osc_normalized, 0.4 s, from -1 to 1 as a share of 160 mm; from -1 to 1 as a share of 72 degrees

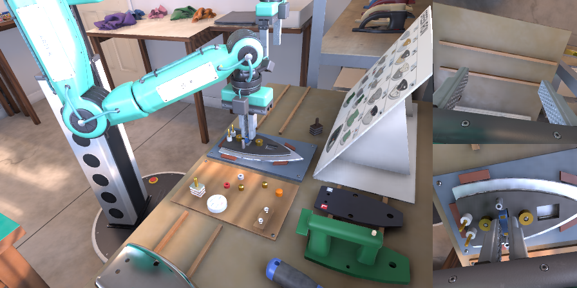R 465 -203 853, 0 -1 -100, 94 -34 0, 9. L 516 44 987, -1 0 -100, 33 94 0, 91. Base. Camera 528 -794 1254, -20 79 -58, 98 17 -11

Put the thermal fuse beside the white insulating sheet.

[0.000, -0.002, -0.018, 0.000, 0.000, 0.000, 0.85, 0.000, 0.000, 0.000, 0.000, 0.000, 0.000, -0.66, 0.000, 0.000, 0.000]
